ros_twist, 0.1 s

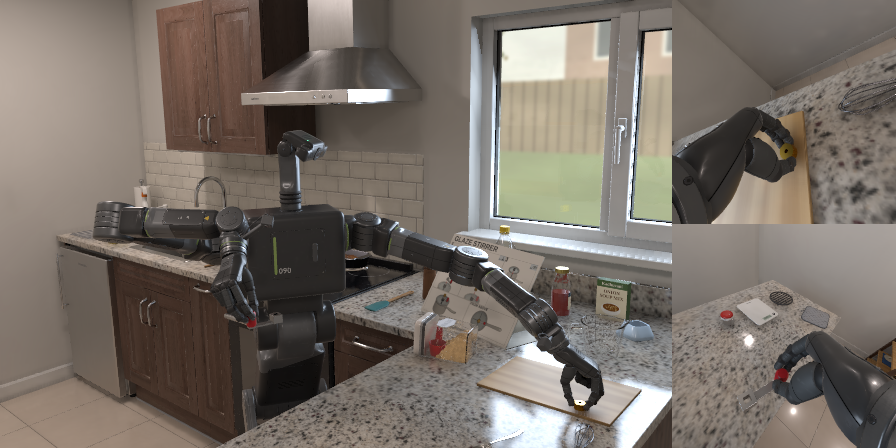R 469 -198 293, 26 33 -91, 79 -62 0, 14, tips 15 30 124, 24 57 126, 6 61 126, -10 43 56, -22 42 51. L 609 553 28, 0 0 -100, -59 -81 0, 18, tips 15 -28 124, 24 -60 126, 6 -62 125, -10 -41 57, -21 -41 52. Base. Camera 1783 -375 744, -94 27 -19, 28 96 -3

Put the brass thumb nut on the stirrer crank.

right_twist: {linear: {x: 0.000, y: 0.000, z: 0.000}, angular: {x: 0.00, y: 0.00, z: 0.00}}
right_gripper: {position: 0.000}
right_thumb: {thumb_x: 0.000, thumb_y: 0.000, thumb_z: 0.000}
right_index: {index_x: 0.000, index_y: 0.000, index_z: 0.000}
right_middle: {middle_x: 0.000, middle_y: 0.000, middle_z: 0.000}
right_ring: {ring_x: 0.000, ring_y: 0.000, ring_z: 0.000}
right_little: {little_x: 0.000, little_y: 0.000, little_z: 0.000}
left_twist: {linear: {x: -0.004, y: -0.012, z: 0.122}, angular: {x: 0.00, y: 0.00, z: 0.00}}
left_gripper: {position: 0.003}
left_thumb: {thumb_x: 0.000, thumb_y: 0.000, thumb_z: 0.000}
left_index: {index_x: 0.000, index_y: 0.000, index_z: 0.000}
left_middle: {middle_x: 0.000, middle_y: 0.000, middle_z: 0.000}
left_ring: {ring_x: 0.000, ring_y: 0.000, ring_z: 0.000}
left_little: {little_x: 0.000, little_y: 0.000, little_z: 0.000}
cmd_vel: {linear: {x: 0.000, y: 0.000}, angular: {z: 0.00}}
